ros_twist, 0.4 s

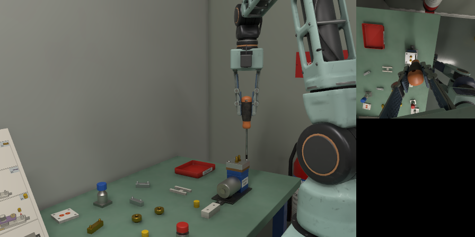R 348 -307 269, 0 0 -100, -93 -36 0, 30. Base. Camera -69 605 402, 59 -79 -16, -80 -60 -2

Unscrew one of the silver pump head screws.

twist: {linear: {x: 0.012, y: -0.006, z: 0.001}, angular: {x: 0.01, y: -0.01, z: -2.22}}
gripper: {position: 0.021}
cmd_vel: {linear: {x: 0.000, y: 0.000}, angular: {z: 0.000}}
